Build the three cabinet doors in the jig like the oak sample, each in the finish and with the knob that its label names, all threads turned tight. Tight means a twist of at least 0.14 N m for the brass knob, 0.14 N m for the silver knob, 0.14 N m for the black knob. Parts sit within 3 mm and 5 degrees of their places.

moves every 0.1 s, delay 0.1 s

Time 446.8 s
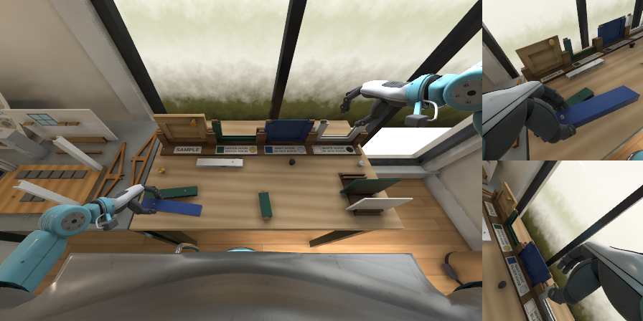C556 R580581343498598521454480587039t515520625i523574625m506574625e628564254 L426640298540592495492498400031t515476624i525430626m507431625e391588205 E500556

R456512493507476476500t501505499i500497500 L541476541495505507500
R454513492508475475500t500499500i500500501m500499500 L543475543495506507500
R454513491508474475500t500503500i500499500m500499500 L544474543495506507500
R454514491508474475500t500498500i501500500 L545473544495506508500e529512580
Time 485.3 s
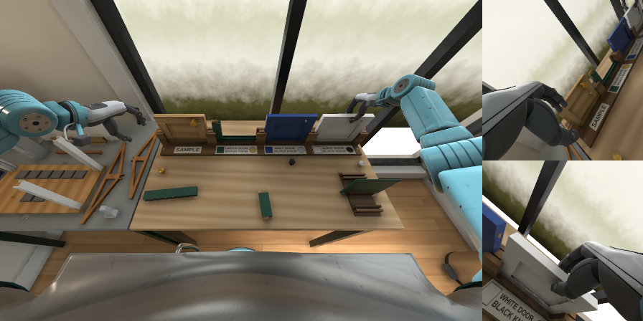C556 R616617383495600500499500600018t515530625i523563626m506563625e603565290 L415594342508598519463521410048t515485624i524421625m506422625e367552248 E500556

R501494500t500496500i500504500m500504500
R501488499m500502500
R501479497500498500500
R500472492500495500500m500501500
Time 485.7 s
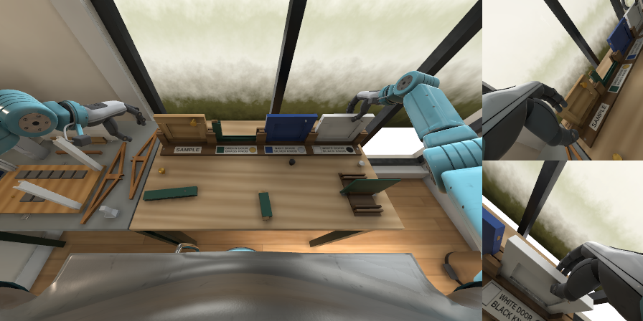C556 R617614382495600500499500600025t514527625i523567626m507567625e604565289 L415594342508598519463521410048t515485624i524421625m506422625e367552248 E500556

R497471479501486499500t501493500i500506500m500507500
R493475464502476498500t501489500i500511500m500512500
R490479451503467497500m500510500e535503459
R487483443503462497500
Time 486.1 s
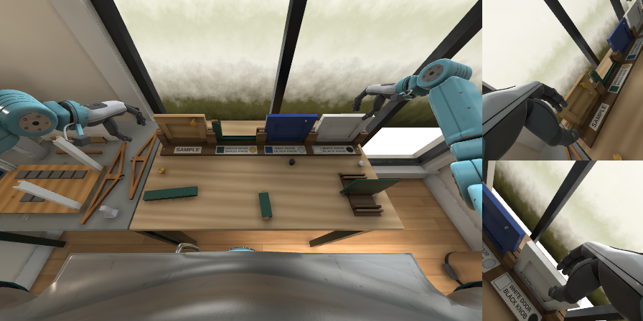C556 R615602372498600502474498597040t515520625i523575626m507575625e612565281 L415594342508598519463521410048t515485624i524421625m506422625e367552248 E500556

R483488440503461497500
R479491439503461498500
R476495439503462498500t500499500
R473499439502464498500
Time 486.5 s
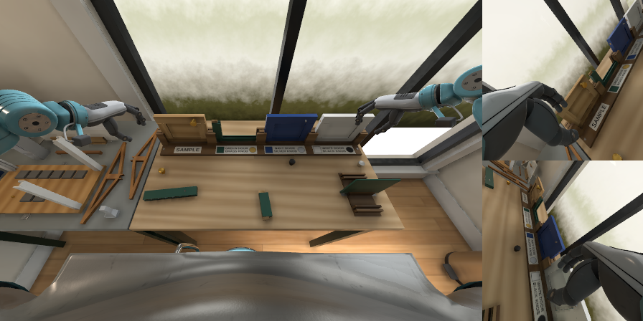C556 R607597347501600507427496568047t515516625i523578626m507578625e625564262 L415594342508598519463521410048t515485624i524421625m506422625e367552248 E500556

R472501439502464498500
R472500439502464498500
R473500441502466498500e514470470
R475501446502469498500e512463475
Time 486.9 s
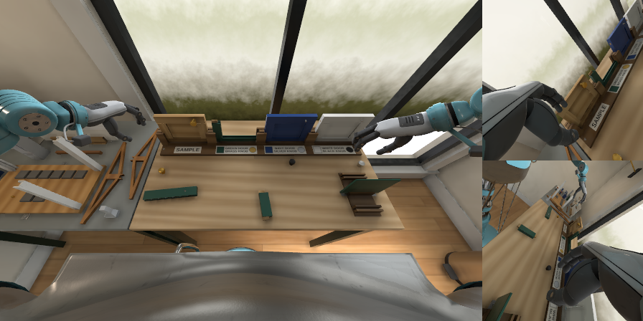C556 R596597322501599511403498524048t515515625i523578626m507578625e632558247 L415594342508598519463521410048t515485624i524421625m506422625e367552248 E500556

R480500459502476499500e507473483
R486500473501483499500e502492491
R494501486500491500500
hold
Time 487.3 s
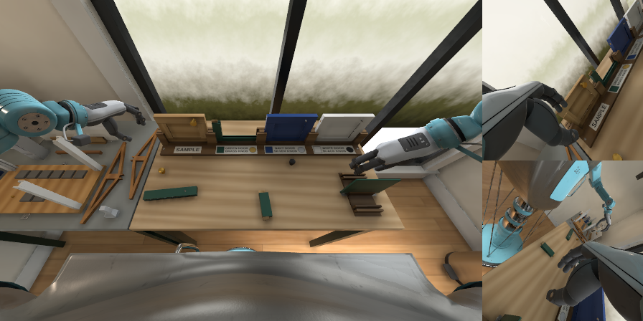C556 R588597307500599514400501492048t515515625i523578626m507578625e635548239 L415594342508598519463521410048t515485624i524421625m506422625e367552248 E500556

R500500499
hold
hold
B499503500
B498511500
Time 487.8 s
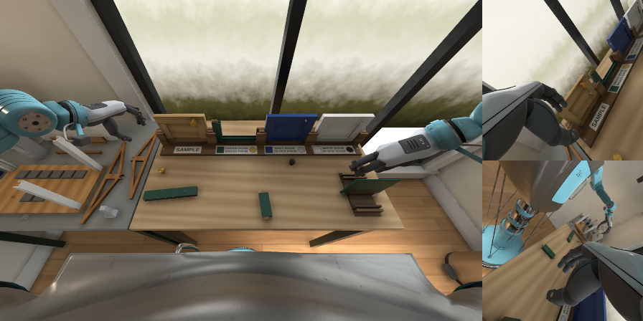C556 R588597306499599514400500491048t515515625i523578626m507578625e635548239 L415594342508598519463521410048t515485624i524421625m506422625e367552248 E500556

B496524500
B494537500
B492547500
B491554500
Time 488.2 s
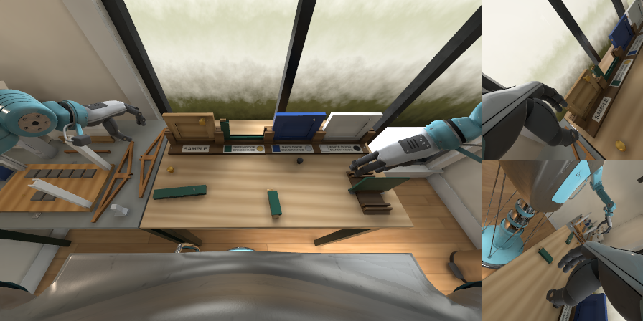C556 R588597306499599514400500491048t515515625i523578626m507578625e638548239 L415594342508598519463521409048t515485624i524421625m506422625e370552248 E500556

B490559500
B490562501
B490561501
B490557500
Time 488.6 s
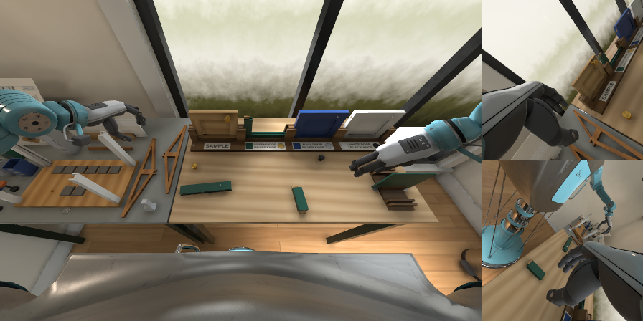C556 R588597306499599514400500492048t515515625i523578626m507578625e639548239 L415594342508598519463521410048t515485624i524421625m506422625e371552249 E500556

B491551500
B493542500
B495531500
B497520500
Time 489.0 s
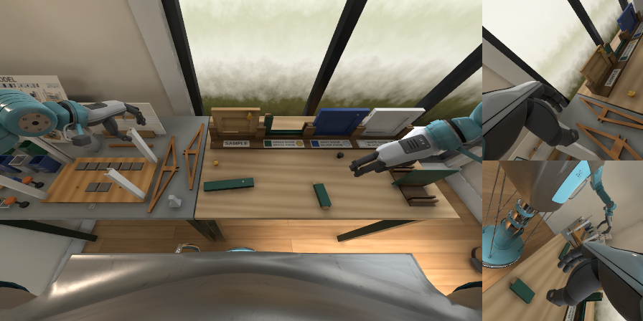C556 R588597306499599514400500492048t515515625i523578626m507578625e638548239 L416594342508598519463521410048t515485624i524421625m506422625e370552248 E500556

hold
hold
hold
hold
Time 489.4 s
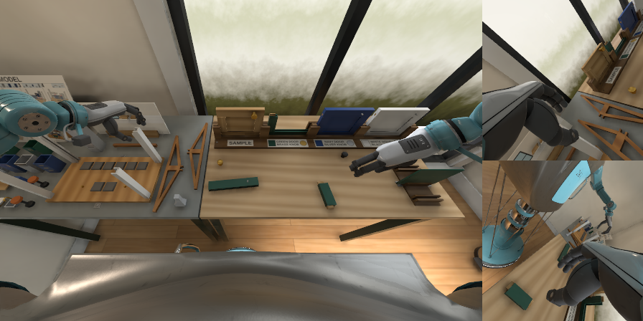C556 R588597306499599514400500492048t515515625i523578626m507578625e635548239 L415594342508598519463521410048t515485624i524421625m506422625e367552248 E500556

hold
hold
hold
hold
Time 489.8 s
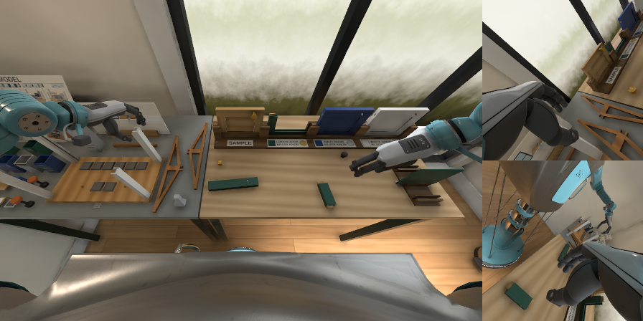C556 R588597306499599514400500492048t515515625i523578626m507578625e635548239 L415594342508598519463521410048t515485624i524421625m506422625e367552248 E500556

hold
R500509500
R500520500
R500536500
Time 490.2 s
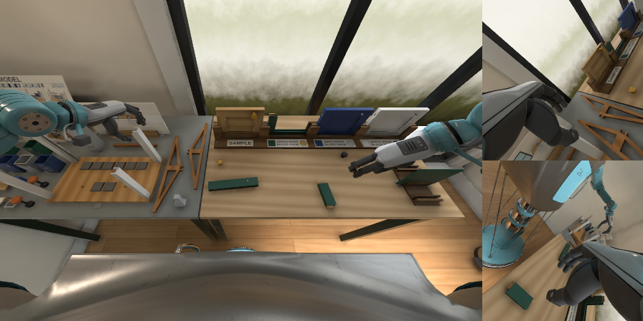C556 R588600306499599514400500492048t515515625i523578626m507578625e635549239 L415594342508598519463521410048t515485624i524421625m506422625e367552248 E500556

R500549500
R500557500
R500560500
R500559500
